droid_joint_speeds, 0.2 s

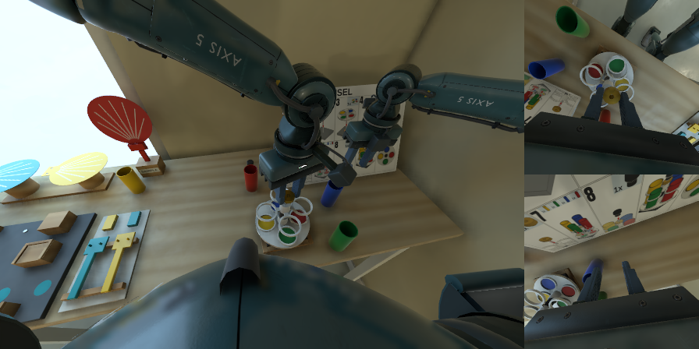R joints 107 61 -107 106 -83 85 -137, 443 -298 135, 1 0 -100, 0 -100 0, 38. L joints 132 -5 -116 102 -48 58 106, 326 -81 170, 1 -2 -100, -36 93 -2, 29. Torso joints 324. Base. Head -5 47. Camera 109 -7 471, 68 -6 -73, -9 -100 0

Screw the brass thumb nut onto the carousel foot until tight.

[0.00, 0.00, 0.00, 0.00, 0.00, 0.00, 0.00, 0.66, -0.03, 0.00, -0.02, -0.06, -0.01, 0.02, -0.04, 0.84, 0.000, 0.000, 0.000, 0.00, 0.00, 0.00]
